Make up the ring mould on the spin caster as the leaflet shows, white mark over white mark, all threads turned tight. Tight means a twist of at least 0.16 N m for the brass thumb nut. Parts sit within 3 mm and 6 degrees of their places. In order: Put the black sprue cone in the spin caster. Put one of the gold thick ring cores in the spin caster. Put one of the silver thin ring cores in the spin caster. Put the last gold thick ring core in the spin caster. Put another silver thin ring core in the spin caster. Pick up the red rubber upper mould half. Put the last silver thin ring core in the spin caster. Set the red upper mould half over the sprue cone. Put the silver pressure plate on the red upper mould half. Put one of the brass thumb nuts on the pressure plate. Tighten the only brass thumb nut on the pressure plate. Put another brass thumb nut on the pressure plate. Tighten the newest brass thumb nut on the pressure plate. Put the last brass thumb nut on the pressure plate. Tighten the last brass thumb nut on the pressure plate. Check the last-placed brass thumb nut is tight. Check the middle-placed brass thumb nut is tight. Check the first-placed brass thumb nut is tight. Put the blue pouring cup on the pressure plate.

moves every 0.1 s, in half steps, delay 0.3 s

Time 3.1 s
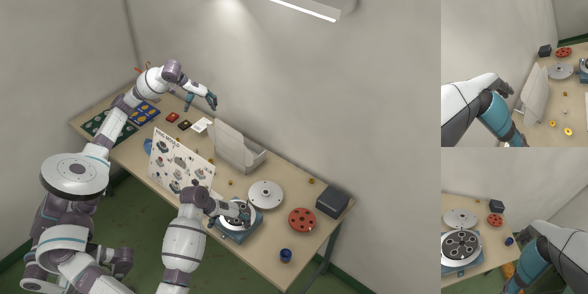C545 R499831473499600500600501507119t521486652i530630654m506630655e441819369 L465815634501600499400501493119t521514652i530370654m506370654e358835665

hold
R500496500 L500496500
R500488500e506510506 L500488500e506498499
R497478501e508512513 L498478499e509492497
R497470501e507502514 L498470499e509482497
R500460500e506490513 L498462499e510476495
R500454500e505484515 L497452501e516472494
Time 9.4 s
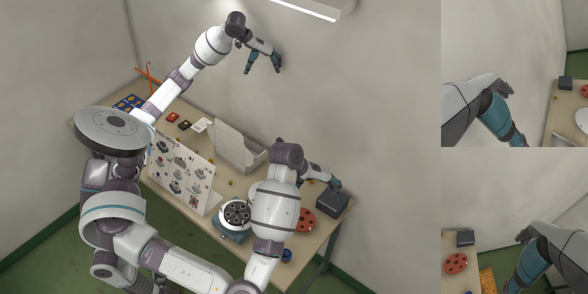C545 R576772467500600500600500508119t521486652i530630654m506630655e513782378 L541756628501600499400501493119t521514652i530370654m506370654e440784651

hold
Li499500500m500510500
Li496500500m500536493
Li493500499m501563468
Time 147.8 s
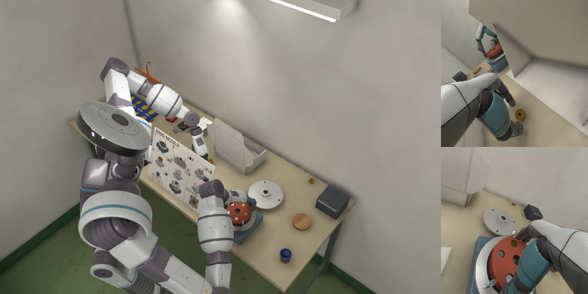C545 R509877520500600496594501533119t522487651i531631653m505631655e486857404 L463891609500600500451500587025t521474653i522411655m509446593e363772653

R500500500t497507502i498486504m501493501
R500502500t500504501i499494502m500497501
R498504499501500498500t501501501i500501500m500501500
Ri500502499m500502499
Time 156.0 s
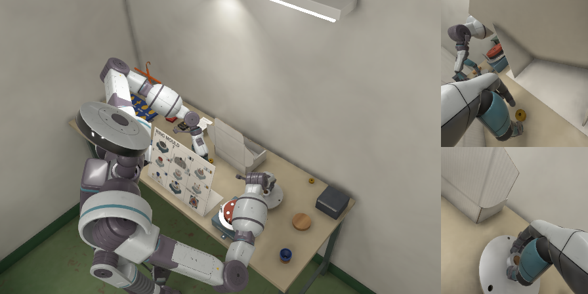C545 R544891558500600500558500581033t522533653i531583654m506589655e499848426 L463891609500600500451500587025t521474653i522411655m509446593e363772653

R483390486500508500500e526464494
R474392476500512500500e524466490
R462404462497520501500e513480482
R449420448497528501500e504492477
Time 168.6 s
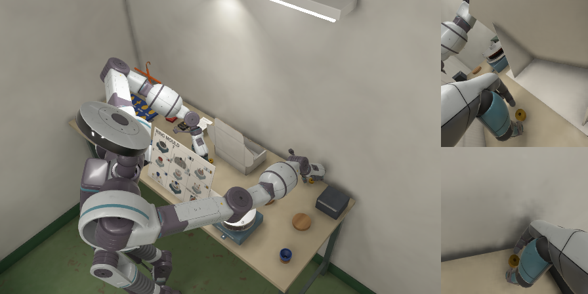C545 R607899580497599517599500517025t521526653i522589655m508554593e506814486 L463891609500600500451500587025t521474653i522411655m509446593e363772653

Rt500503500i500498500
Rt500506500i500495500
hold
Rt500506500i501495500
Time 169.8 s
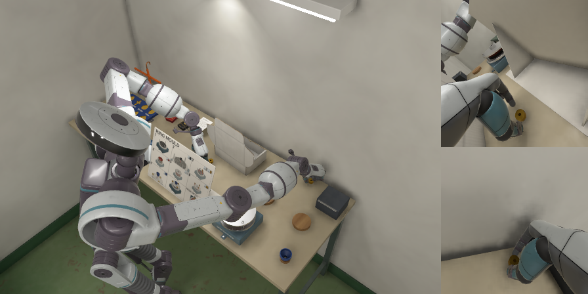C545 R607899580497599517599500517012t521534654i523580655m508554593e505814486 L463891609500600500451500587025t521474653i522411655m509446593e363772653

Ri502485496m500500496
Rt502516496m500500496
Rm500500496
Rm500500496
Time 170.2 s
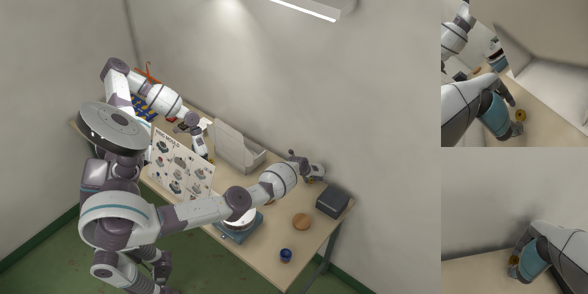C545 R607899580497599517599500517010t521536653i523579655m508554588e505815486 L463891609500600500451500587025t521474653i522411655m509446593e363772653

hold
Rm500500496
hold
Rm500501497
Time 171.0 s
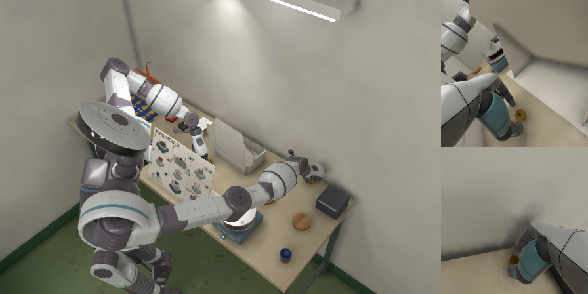C545 R607899580497599517599500517010t521536653i523579655m509555580e505815486 L463891609500600500451500587025t521474653i522411655m509446593e363772653

R477442492t502512498i502488497
R456438484498498499500t502511498i501490497e542492406
R433442476497496501500t503513497i502488497e539494398
R414450470496494502500t503515496i502487496e531498396
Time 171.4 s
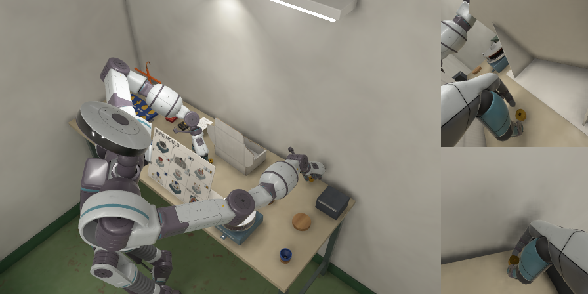C545 R605891580498599517599499516011t521536653i523579655m509556579e510814477 L463891610500600500451500587025t521474653i522411655m509446593e363772653

R400464466496492502500t502516496i502485496e523504403
R395472466496492502500i502485495e515502412
R394474463496490502500t502516496e510502421
R394476463496488502500t503516496e507502426
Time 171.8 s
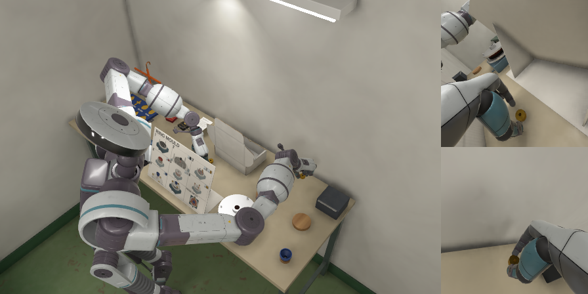C545 R588880573499599515598498520011t521536653i523579655m509556579e517814454 L463891609500600500451500587025t521474653i522411655m509446593e363772653

R395478461498486503500e505502430
R396478460500484504500e503502430
R399476459502482505500e500500431
R397476458502480505500e498500430
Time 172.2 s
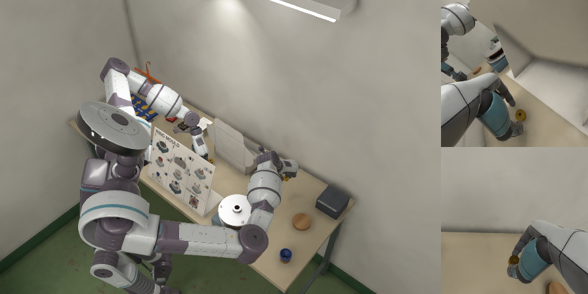C545 R566875566498599513596498528011t521536653i523579655m509556579e519815437 L463891609500600500451500587025t521474653i522411655m509446593e363772653

R398476456502478505500e495498431
R399476455504478505500e494498430
R401474451504478505500e491496431
R403478448502478505500e489496434
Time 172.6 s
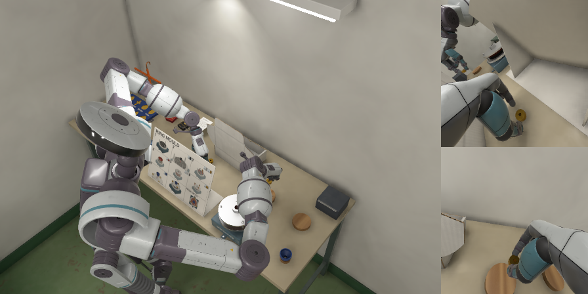C545 R544870557495599514591499541011t521536653i523579655m509556579e518815422 L463891609500600500451500587025t521474653i522411655m509446593e363772653

R404476446500480504500e490492437
R405476444500480504500e491490440
R406476442501482503500e490488441
R408476439499484502500e489486443
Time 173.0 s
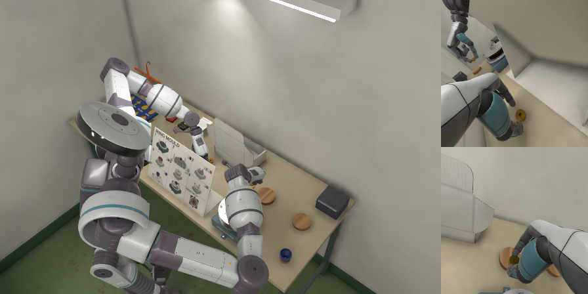C545 R523864546492598516584498554011t521536653i523579655m509556579e516814407 L463891609500600500451500587025t521474653i522411655m509446593e363772653

R411480438497484501500e486488448
R416488441496484502500e484492452
R429504451496486502500e482500458
R446522462497490501500e482510467
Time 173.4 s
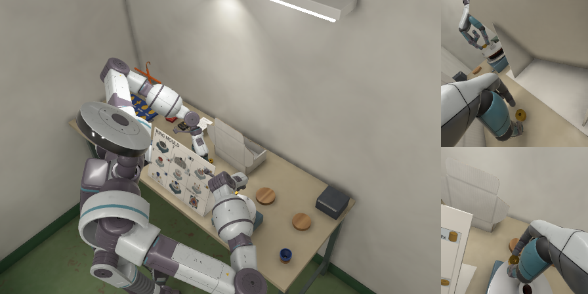C545 R503859533490598515577498564011t521536653i523579655m509556579e513812395 L463891609500600500451500587025t521474653i522411655m509446593e363772653

R466530479499494502500
R486532492
R498522499t503515496i502486496
Rt503510498i501490498
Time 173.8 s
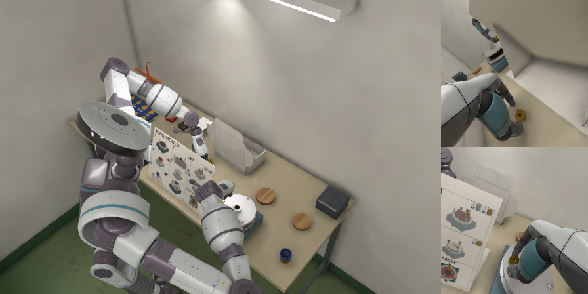C545 R491862524489599513572499569011t521536653i523579654m509556579e509814387 L463891609500600500451500587025t521474653i522411655m509446593e363772653

R500502500t503509498i501492498
Rt502507498i501493498
hold
R501498498
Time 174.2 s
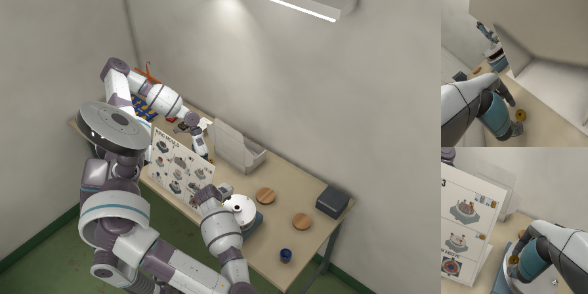C545 R490865524488599513572500570011t522536654i523580655m509556579e508816387 L463891609500600500451500587025t521474653i522411655m509446593e363772653

R501496494499500502500
R501494494
R502494497
R500496500
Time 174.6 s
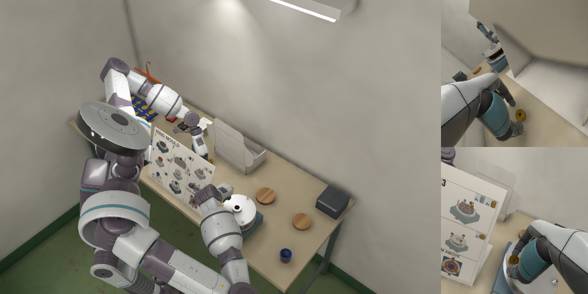C545 R490865524488598512572500570012t522535653i523579655m509556579e508816386 L463891609500600500451500587025t521474653i522411655m509446593e363772653

hold
hold
hold
hold
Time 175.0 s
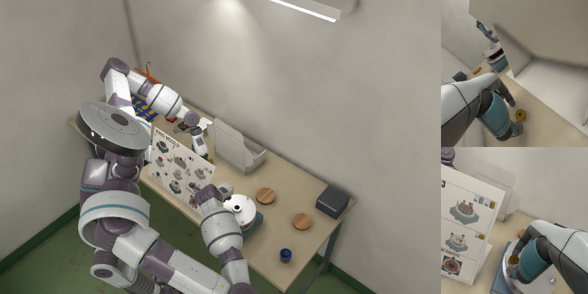C545 R490864523488598512572500570012t522535653i523579655m509556579e508815386 L463891609500600500451500587025t521474653i522411655m509446593e363772653

R500502500501500498500
R500504500
R500506500
R501508498
R500510500
R500510500
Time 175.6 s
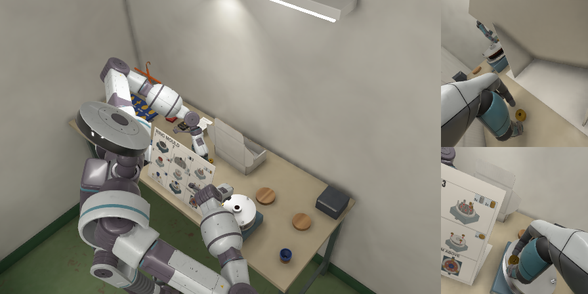C545 R490865523488599513572500570012t522535653i523579655m509556579e508816386 L463891609500600500451500587025t521474653i522411655m509446593e363772653

R500500500t500510498i501492498
Ri501491498
hold
hold
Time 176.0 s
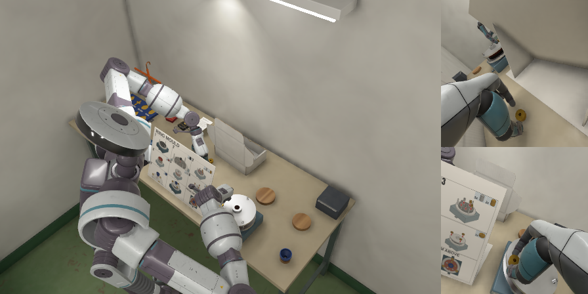C545 R490866523488598513572499569012t522535653i523579654m509556579e507816386 L463891609500600500451500587025t521474653i522411655m509446593e363772653

R500498500
hold
Rt501507498i501492498
R500502500
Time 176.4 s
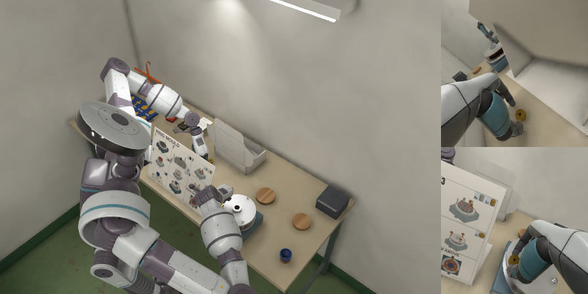C545 R490866523488599513572500570011t521536653i523580655m509556579e507816386 L463891609500600500451500587025t521474653i522411655m509446593e363772653

hold
R498504499499500502500
hold
R498504499
R501506498t501508499i501490498
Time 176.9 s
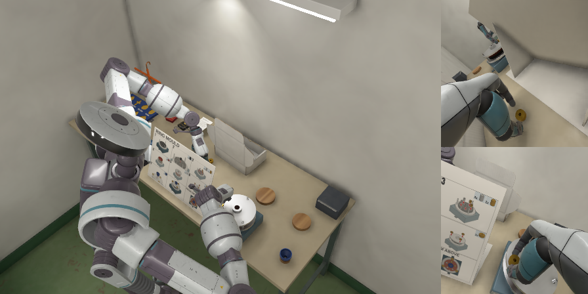C545 R490866523488598513572500570012t521536653i523580655m509556579e507816386 L463891609500600500451500587025t521474653i522411655m509446593e363772653

Rt502510498i502489497
R498498499t502512497i502487496
Ri502486496
hold
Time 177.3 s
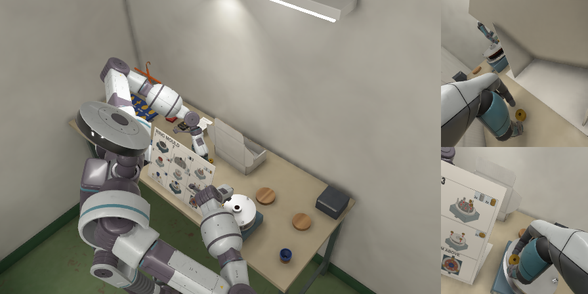C545 R490867523488598512572500570011t521536653i523580655m509556579e507817386 L463891609500600500451500587025t521474653i522411655m509446593e363772653

hold
hold
hold
R501500498t502513497i502484496
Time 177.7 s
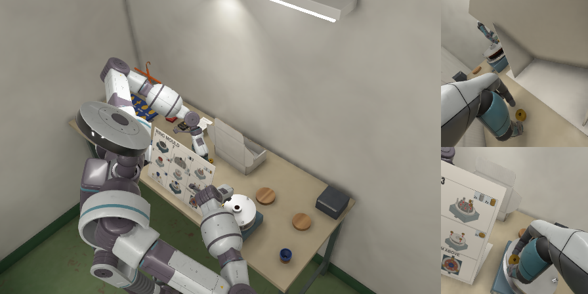C545 R490866523488598512572500569011t521537653i523580655m509556579e507817386 L463891609500600500451500587025t521474653i522411655m509446593e363772653

R503500499t502514496i503483495
R502500501501500498500
R502500501t502510498i502488497
Rt502506499i501493498
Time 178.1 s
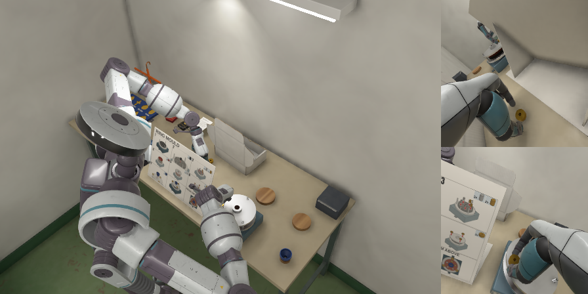C545 R491866523488598512572500570011t522537653i523580655m509556579e507816386 L463891609500600500451500587025t521474653i522411655m509446593e363772653

R500502500
R500504500
R500504500
R500502500
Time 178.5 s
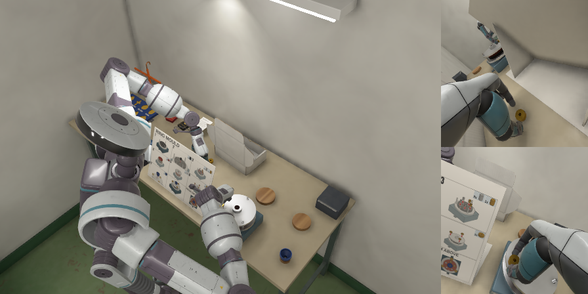C545 R491866523488599513572500570012t522535653i524579655m509556579e507817386 L463891609500600500451500587025t521474653i522411655m509446593e363772653

R500504500
R500504500
R500504500
R500504500
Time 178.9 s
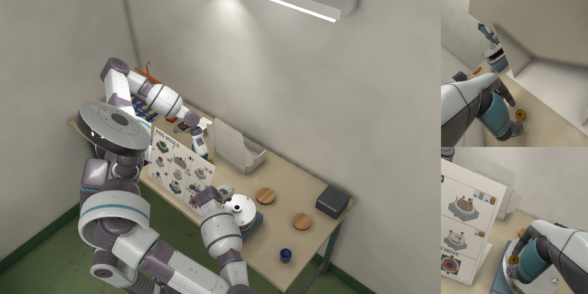C545 R491867523488599513572500570012t522535653i524579655m509556579e507817386 L463891609500600500451500587025t521474653i522411655m509446593e363772653

R500504500
hold
hold
Rt500507498
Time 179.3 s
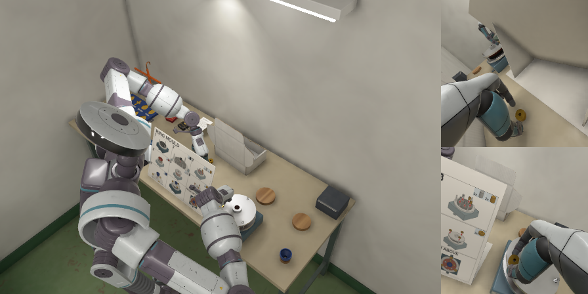C545 R491868523488599513572500570012t522535653i524579655m509556579e506818385 L463891609500600500451500587025t521474653i522411655m509446593e363772653

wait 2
R500500500
hold
R500502500
R500502500499500502500
R500504500
hold
R500500500t501508499i501491498
Rt501509499i501490498
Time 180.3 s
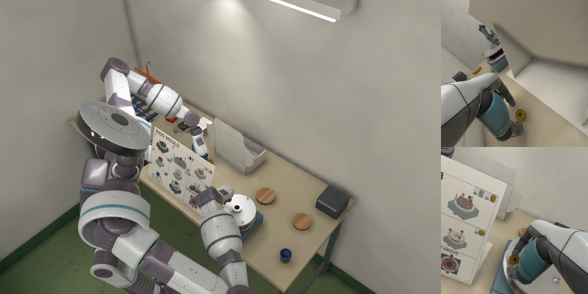C545 R491869523488598512572500569012t522536653i524580655m509556579e507818386 L463891609500600500451500587025t521474653i522411655m509446593e363772653

hold
Rt501509498
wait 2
Rt500508498i501491498
Rt500503499i500496499
Rt500499500i500501500
hold
Rt500499500i500501500
Ri500501500
Rt500498500i500502500
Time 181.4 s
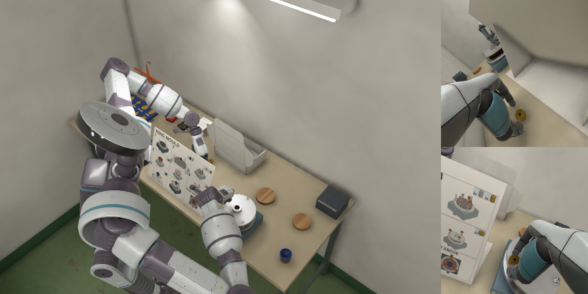C545 R491869523488598512572500570014t522534653i523582655m509556579e507818386 L463891609500600500451500587025t521474653i522411655m509446593e363772653

Rt500494500i499505500m500499503
Ri499506500m500499507
Rm500500507
Rm500500508
Rm500501504
Rm500500503
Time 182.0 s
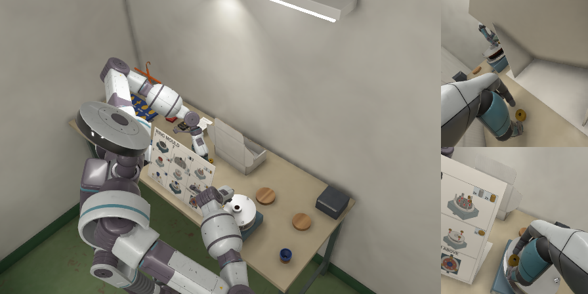C545 R491869523488598512572500570022t522529653i522587655m509555584e507818386 L463891609500600500451500587025t521474653i522411655m509446593e363772653

R498500499498500496500m500500503
R497500501492500491500
R498500503489500487500m500500502
R497500505487500486500m500500502
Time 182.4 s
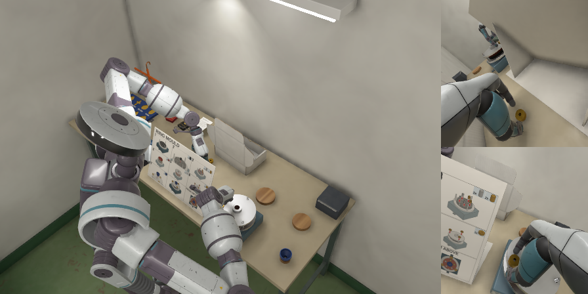C545 R491869523488599512572500569023t522528653i522588655m509555590e507818386 L463891609500600500451500587025t521474653i522411655m509446593e363772653

R495502504486500488500
R496500502490500490500
hold
R500500500
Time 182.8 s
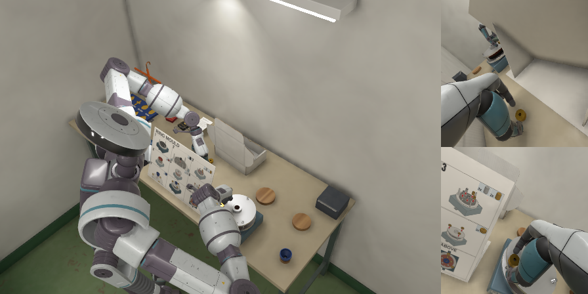C545 R491869524497600504572499570023t522528653i522588655m509555593e510818394 L463891609500600500451500587025t521474653i522411655m509446593e363772653

hold
hold
Rt499502500i500497500
Rt500505500i501494500
